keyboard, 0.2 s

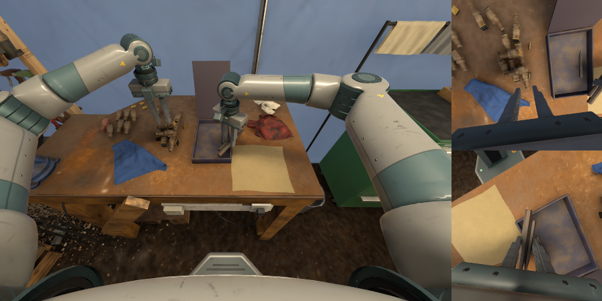R 15 510 473, 0 100 0, -81 0 59, 32. L -261 423 518, 0 100 0, 100 0 1, 32. Base. Head 0 50. Camera 641, 0 77 64, 100 0 0

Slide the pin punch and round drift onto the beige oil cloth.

R> d18 f3 s13 e7 x32 L> d24 f7 w4
